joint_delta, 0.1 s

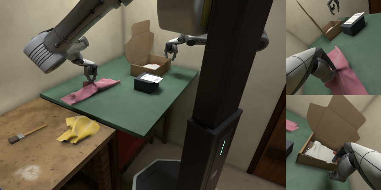R joints -20 42 -28 133 -5 -62 48, 395 -310 942, 9 0 -100, 100 -2 9, 19, tips 14 26 134, 16 76 135, 7 47 80, -11 43 72. L joints 28 43 -49 96 73 -54 -42, 553 180 865, 0 0 -100, -18 98 0, 0, tips 18 -45 132, 18 -57 133, 7 -48 68, -11 -47 60. Torso joints 914. Base. Camera -368 649 1350, 63 -60 -50, -68 -73 3

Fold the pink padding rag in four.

R500500500500500500500501t500500500i500500500m500500500r500500500 L500495498493499503496500t502478491i504520490m500500500r500500500 B500500500
